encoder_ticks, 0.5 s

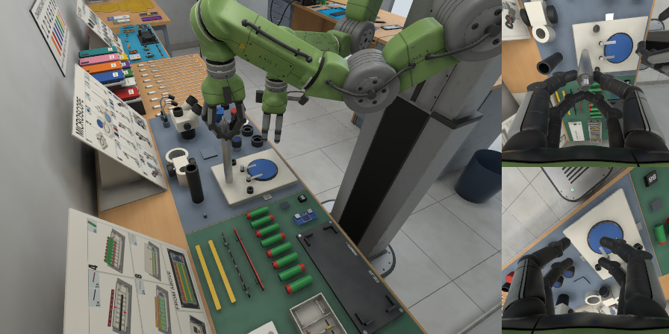R joints -14 -38 39 103 134 128 91, 319 -140 129, 2 0 -100, 55 84 1, 42, tips 19 -29 147, 18 29 147, -18 29 146, -18 -29 147. L joints -35 25 11 79 114 154 143, 482 -86 223, 0 1 -100, -99 12 0, 18, tips 18 16 146, 18 -18 146, -18 -6 146, -18 3 146. Torso joints 843. Base. Camera 649 419 614, -30 -65 -70, -91 42 0
1890,1615,2486,3215,3577,3499,3089,42,19,-29,147,18,29,147,-18,29,146,-18,-29,147,1646,2334,2174,2943,3350,3801,3677,18,18,16,146,18,-18,146,-18,-6,146,-18,3,146,843,0,0,2048

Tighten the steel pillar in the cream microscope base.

1890,1615,2486,3216,3577,3499,3089,42,19,-29,147,18,29,146,-18,29,146,-18,-29,147,1646,2342,2224,2855,3416,3721,3139,3,18,-11,131,18,21,123,-18,30,119,-18,-33,118,843,0,0,2048
